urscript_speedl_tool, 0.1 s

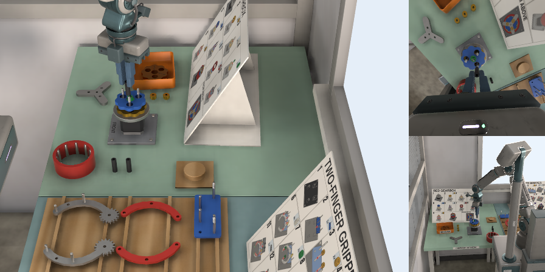R -187 937 1331, 1 100 0, 90 -1 -44, 10. Base. Camera 1104, 0 64 77, 100 0 0

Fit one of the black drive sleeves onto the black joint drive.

speedl(in_tool([-0.008, 0.007, 0.012, 0.00, 0.00, 0.00]), a=5)
rq_move(236)
set_base([0.000, 0.000, 0.00])
